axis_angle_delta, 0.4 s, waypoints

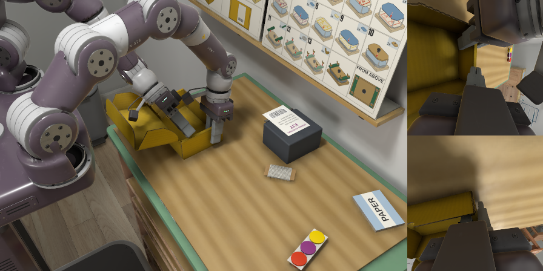R 474 -117 42, -21 -8 -97, 1 -100 8, 16. L 405 -104 88, 32 -68 -66, -13 -72 68, 1. Base. Camera 43 -857 814, 35 66 -67, 85 -52 -6

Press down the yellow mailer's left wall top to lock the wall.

right position: -0.1 0.0 0.0; rotation: -0.82 -0.57 0.02 0.5; gripper: 3.0
left position: -0.1 0.6 1.6; rotation: 0.39 0.90 -0.16 0.2; gripper: 0.5
base: 0.0 0.0 0.0
